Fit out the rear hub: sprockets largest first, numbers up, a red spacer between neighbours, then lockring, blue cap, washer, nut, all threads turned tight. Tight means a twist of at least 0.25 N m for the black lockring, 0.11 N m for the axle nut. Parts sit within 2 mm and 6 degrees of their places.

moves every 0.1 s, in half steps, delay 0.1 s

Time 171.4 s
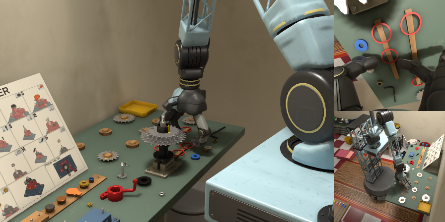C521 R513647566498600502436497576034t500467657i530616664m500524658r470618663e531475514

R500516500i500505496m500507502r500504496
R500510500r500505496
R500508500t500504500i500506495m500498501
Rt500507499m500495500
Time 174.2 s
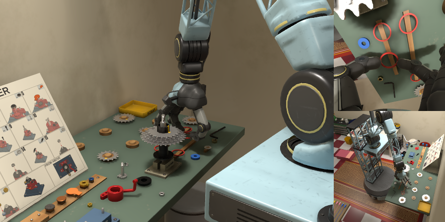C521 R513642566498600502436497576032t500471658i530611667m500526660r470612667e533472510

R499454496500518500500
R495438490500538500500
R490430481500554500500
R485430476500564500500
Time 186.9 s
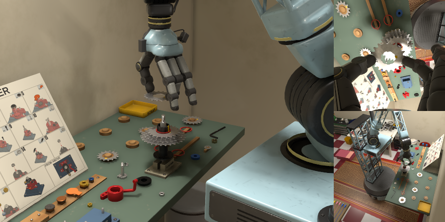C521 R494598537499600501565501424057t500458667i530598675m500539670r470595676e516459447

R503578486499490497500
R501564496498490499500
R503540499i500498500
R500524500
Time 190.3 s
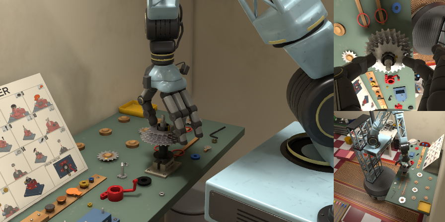C521 R495619532501600501571500430057t500459668i530603672m500539671r470603672e506465454

Rt500497502i500513490m500505502r500514489
Rt500497501m500504501
Rt500498501
R502502501
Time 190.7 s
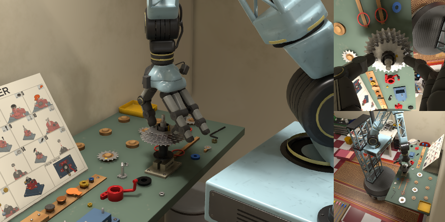C521 R495619532501600501571500430065t500456670i530624658m500544674r470623659e507465454

Rt500497501m500499500
R500500500
R500498500t500499500
R500496500
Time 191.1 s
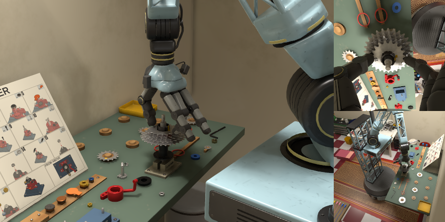C521 R495618532501600501571500430068t500453671i530625657m500544674r470625657e507465454

Rt500501500
hold
Rt500501500
hold
R499500502
R499492508
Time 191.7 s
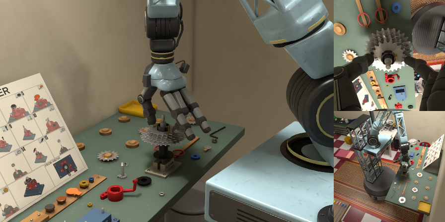C521 R495618532501600501571500430067t500454671i530625657m500544674r470625657e507465453

R499484521501498498500t500502497m500498497
R497486544499484497500t500506492m500494492
R494498564498466499500t500509487m500492487
R493512580498456499500t500510489m500491490
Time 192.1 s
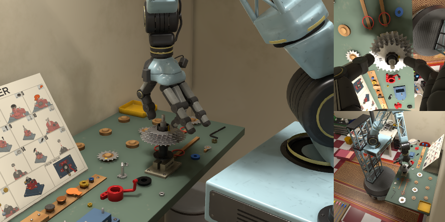C521 R495615537502600501575499433061t500456669i530625657m500541670r470625657e507465455

R495522581498454499500t500505499m500499501r500499501
R493538574500454500500t500500504i500497502m500497502r500497503
R494554564500454500500t500494504i500500499m500498498r500500499
R497568545500454500500t500498497i500501499m500498495r500501499
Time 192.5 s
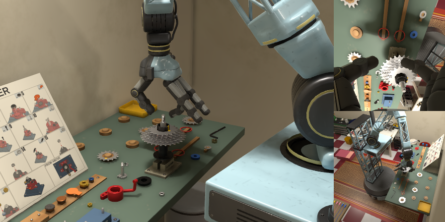C521 R493619553503600500593497462046t500465661i530624658m500535665r470624658e503471470

R496578528500454500500t500502496m500499497
R499578515500454500500t500504496m500499499r500501499
R500572506500456500500t500505497i500496503m500495498r500496503
R500556500500470500500t500501499i500499500m500499500r500499500
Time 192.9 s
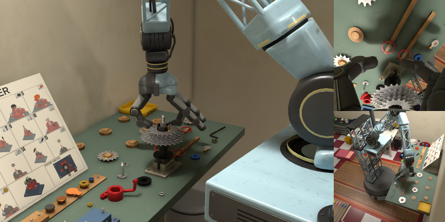C521 R493635561504600500600496497044t500465659i530625657m500532660r470625657e499479485

R499538497502486501500t500501500m500498500r500501499
R501520498i500503498m500502501
Ri500501500
Ri500501500
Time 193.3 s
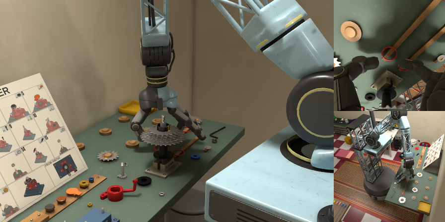C521 R493643561504600501599496511040t500466658i530624657m500530660r470624657e497482491

hold
R500504500
R499514502
R501522503
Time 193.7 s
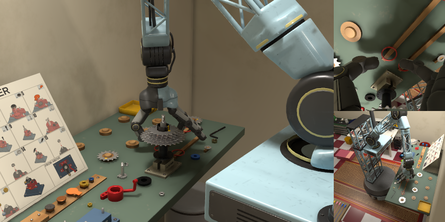C521 R493643561504600501599496511041t500467658i530624657m500531660r470625657e498482491

R501528503
R502526501
R500522500
R500516500
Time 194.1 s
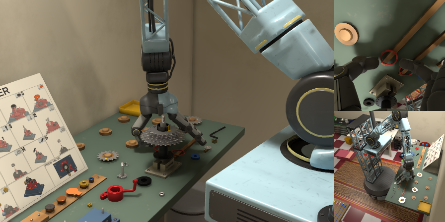C521 R493648561504600501599496511041t500467658i530624658m500531660r470625657e496485494

R500510500
Rt500503500i500501499m500498500
R500504500t500506500m500495500
hold
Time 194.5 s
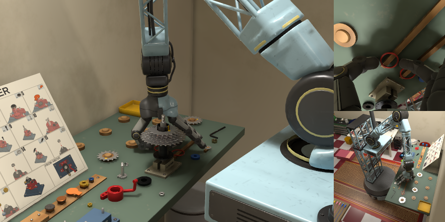C521 R493650561504600501599496511041t500467658i530624658m500531660r470625657e496486495

R500504500t500504500m500495500
Rt500503500m500495500
Rt500500499i500501499m500496498r500499501
Rt500501499i500498501m500495498r500496504
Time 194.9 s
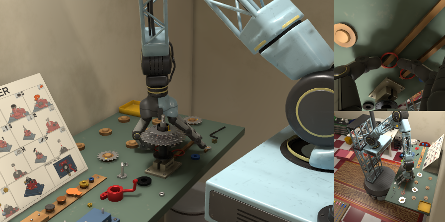C521 R493651561504600501599496511032t500471658i530623658m500527661r470624657e496487495

Rt500502499i500497503m500494498r500494505
Rt500503499i500497503r500492506
R500502500i500499501r500493505
R500500500r500494505
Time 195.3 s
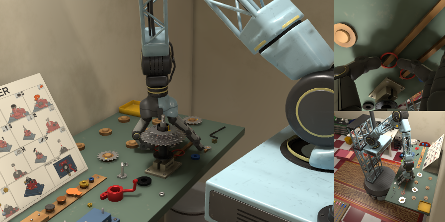C521 R493651561504600501599496511032t500471658i530619662m500526660r470617663e496487495

hold
R502500501
R502498501
R500494500
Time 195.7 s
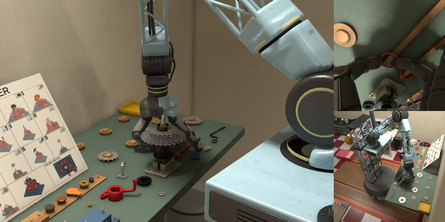C521 R493650561504600501599496511032t500471658i530618663m500526660r470613667e496486495

R498488499
R500480500
R500468500
R498462499
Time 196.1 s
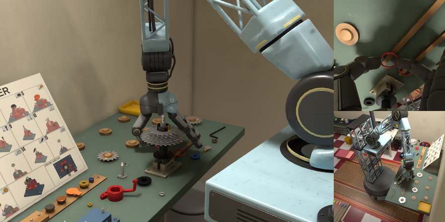C521 R493646561504600501599496511032t500471658i530618663m500526660r470612667e497485493

R498476499
R500494500498500499500
hold
R500502500
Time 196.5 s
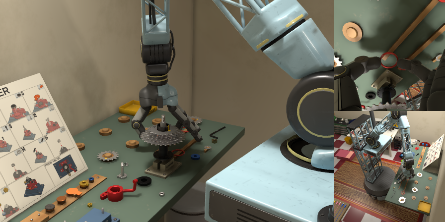C521 R493642561504600500599496511032t500471658i530618663m500526660r470613667e498482490

hold
R500488500
R501474498
R501454490501498498500
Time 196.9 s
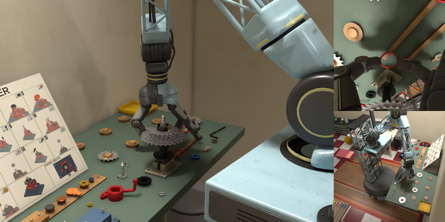C521 R493640561504600500599496511032t500471658i530618663m500526660r470612667e498481490

R502440482501494498500
R503430469500492500500
R503424461500492500500
R504426453499492497500
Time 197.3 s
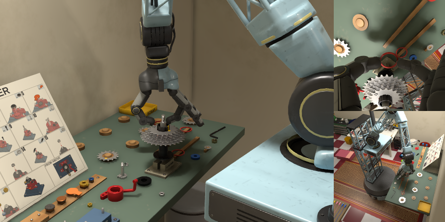C521 R493626556504600501599496515032t500471658i530618663m500526660r470612667e504473481

R504428448499492497500
R506428447498492499500
R507430445500490500500
R507438439501490498500
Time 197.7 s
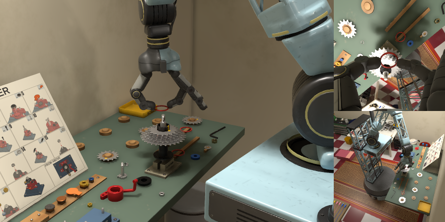C521 R494610545504600501598496521032t500471658i530618663m500526660r470612667e515462467

R504456436499492497500
R503508450499492497500
R502560471498490499500
R498576489498492499500
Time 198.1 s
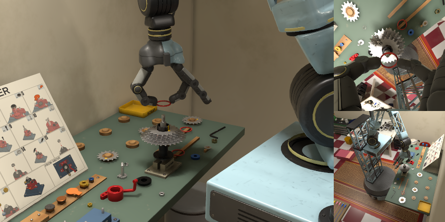C521 R495605533505600502596495528032t500471658i530618663m500526660r470612667e527455457

R501562496498494499500
R503540499500496500500
R500524500
R500510500
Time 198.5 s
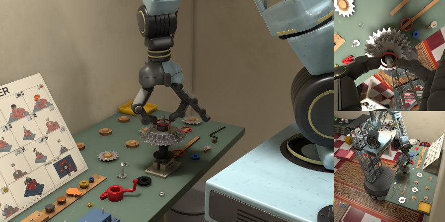C521 R495617533505600502595494532032t500471658i530618663m500526660r470612667e518459462

hold
R500502500
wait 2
R500504500
R502506501497500501500
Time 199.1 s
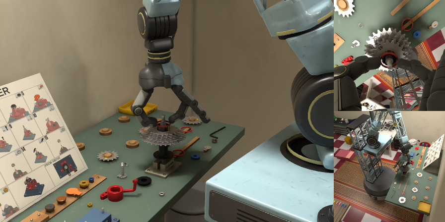C521 R495618532505600502595495531032t500471658i530618663m500526660r470612667e518460462

R502508501
R500510500
hold
hold
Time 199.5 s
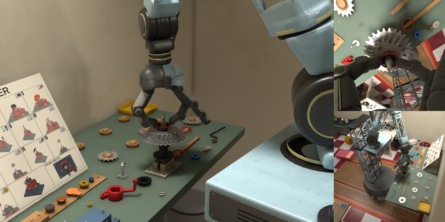C521 R495619532505600501595495532032t500471658i530618663m500526660r470612667e517460463

hold
R500508500t500504499i500498501m500493497
R500512500i500497502m500492497r500498501
R500514500
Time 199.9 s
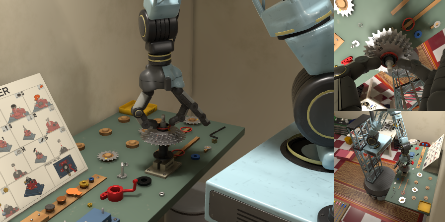C521 R495620532505600501595495531032t500471658i530616664m500526661r470612667e517460464

R500510500i500497502m500493497r500498501
Rt500501499i500500501m500498499r500501500
Rt500499500i500501499m500501500r500502499
hold
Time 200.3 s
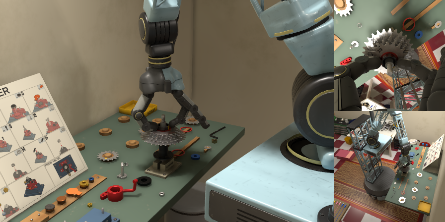C521 R495621532505600501595495531032t500471658i530614666m500526660r470612667e516461465

Rt500498500m500501500
Rm500501500
Rt500497500m500503500r500502498
Rt500498500r500502498
Ri500502499r500502498
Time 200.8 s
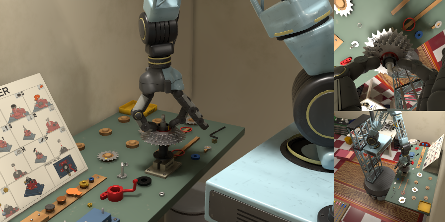C521 R495621532505600501595495532036t500469658i530615664m500528661r470608670e516461465

Ri500505496r500514489
Ri500506495r500514490
Ri500506495
hold
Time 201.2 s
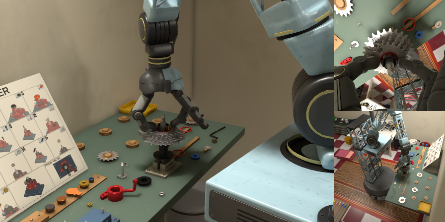C521 R495621532505600501595495532039t500468658i530620661m500530661r470612668e516461465

Ri500503498r500505496
Rr500505495
R500500500t500499500m500501499r500505495
R499486502t500495501m500505500r500505496
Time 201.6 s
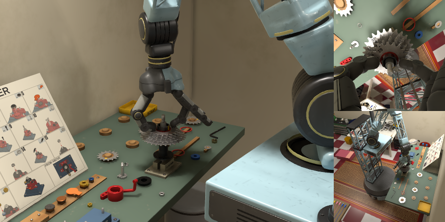C521 R495621532505600501595495532039t500468658i530623658m500530661r470620661e516461465

R501470504t500492506i500502498m500508506r500503497
R507456517500494500500t500491508m500509509
R513454536500490500500t500494507r500505496
R521472567500486500500t500497504
